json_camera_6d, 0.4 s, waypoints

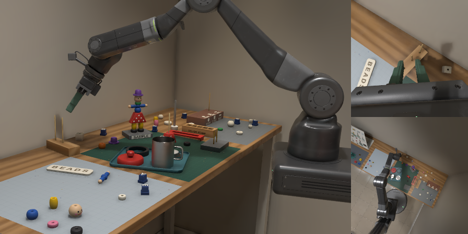R -347 -32 1404, -57 81 12, -13 -24 96, 25. Base. Camera 458, 4 -97 -23
{"arm": {"position": [-0.347, -0.032, 1.404], "rotation": [-0.807, -0.537, -0.244, -0.134, -0.236, 0.962], "gripper": 0.025}, "base": [0.000, 0.000, 0.000]}

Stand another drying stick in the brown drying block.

{"arm": {"position": [-0.363, 0.004, 1.414], "rotation": [-0.805, -0.540, -0.244, -0.133, -0.236, 0.962], "gripper": 0.025}, "base": [0.000, 0.000, 0.000]}
